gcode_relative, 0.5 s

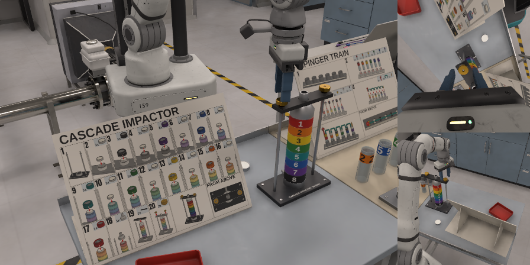R 566 225 300, 0 0 -100, -98 22 0, 42. Base. Camera 1304 -193 683, -83 24 -51, 30 95 -3

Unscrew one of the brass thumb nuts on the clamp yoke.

G91 G1 X0.2 Y-0.2 Z-16.6 A0.1 B0.2 C-35.9 S41.9
